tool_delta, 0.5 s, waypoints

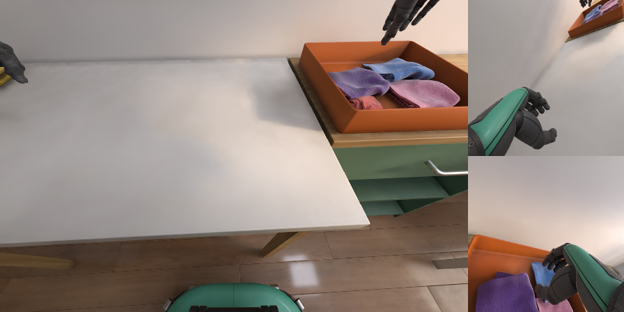R 372 145 479, 13 97 21, 46 -24 85, 38, tips 15 20 124, 21 73 126, 4 74 125, -12 74 122, -28 76 109. L -404 158 269, 9 99 12, -52 15 -84, 40, tips 15 -20 124, 21 -74 125, 4 -74 125, -13 -75 122, -28 -77 109. Base. Head 0 32. Camera 1085, 0 81 59, 100 0 0

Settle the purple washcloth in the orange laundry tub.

R477492508505509465499t500500500i500500500m500500500r500500500l500500500 L500500500500500500501t500500500i500500500m500499500r500500500l500500500 B500500500
